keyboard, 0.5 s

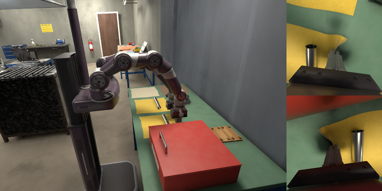R 205 618 902, 0 100 0, -99 0 -13, 4. L 189 618 1018, 0 100 0, 99 0 13, 3. Base. Camera 631, -2 40 92, 100 4 0

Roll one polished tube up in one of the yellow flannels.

R> r3 x3 L> r3 s1 x3
